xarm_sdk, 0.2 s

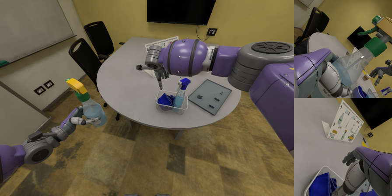R 621 -94 216, -7 -25 -97, 97 -26 0, 84, tips 15 -3 124, 21 96 126, 4 96 126, -13 97 121. L 416 235 202, 34 -93 -14, -94 -34 0, 61, tips 15 -11 124, 20 -88 127, 4 -86 125, -13 -88 121. Base. Head 0 48. Camera 155 0 588, 67 0 -74, 0 -100 0
right.set_servo_cartesian([620.7, -93.5, 216.0, -180.0, 15.1, 74.8])
right.set_gripper_position(743)
right.move_thumb(15.0, -2.7, 124.4)
right.move_index(20.7, 96.0, 125.7)
right.move_middle(3.7, 96.5, 125.7)
right.move_ring(-12.9, 97.3, 121.3)
left.set_servo_cartesian([415.5, 234.8, 201.8, 179.2, -81.8, -69.0])
left.set_gripper_position(540)
left.move_thumb(15.3, -11.0, 123.7)
left.move_index(20.2, -88.2, 126.7)
left.move_middle(3.7, -85.8, 125.0)
left.move_ring(-12.9, -87.6, 121.2)
base.move(0.0, 0.0, 0.0)
head.move(-0.1, 48.0)

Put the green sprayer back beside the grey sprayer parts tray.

right.set_servo_cartesian([620.7, -90.5, 227.0, -180.0, 15.1, 74.8])
right.set_gripper_position(746)
right.move_thumb(14.9, -2.3, 124.0)
right.move_index(21.4, 96.7, 125.9)
right.move_middle(4.3, 97.3, 125.6)
left.set_servo_cartesian([415.3, 234.7, 202.7, 179.5, -81.7, -69.4])
left.set_gripper_position(404)
left.move_thumb(19.6, -60.0, 107.7)
left.move_index(20.2, -67.6, 126.5)
left.move_middle(4.6, -65.1, 120.1)
left.move_ring(-12.7, -79.0, 120.9)
